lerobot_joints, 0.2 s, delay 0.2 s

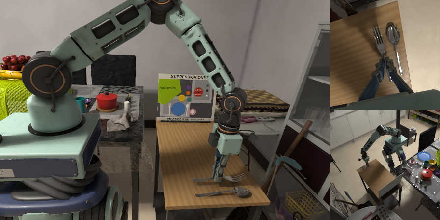R joints 70 52 -32 98 40 41 -33, -6 -511 783, 0 0 -100, -100 0 0, 7. Torso joints 338. Base. Camera -494 -247 1248, 91 -12 -41, -10 -99 6
{"j1.pos": 70.2, "j2.pos": 52.5, "j3.pos": -32.4, "j4.pos": 98.5, "j5.pos": 39.7, "j6.pos": 41.3, "j7.pos": -33.4, "grip.pos": 5, "t1.pos": 338.1, "forward.pos": 0.0, "left.pos": 0.0, "turn_left.pos": 0.0}

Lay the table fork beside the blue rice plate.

{"j1.pos": 69.0, "j2.pos": 49.9, "j3.pos": -34.1, "j4.pos": 98.7, "j5.pos": 37.9, "j6.pos": 43.9, "j7.pos": -32.0, "grip.pos": 0, "t1.pos": 338.0, "forward.pos": 0.1, "left.pos": 0.0, "turn_left.pos": 0.0}
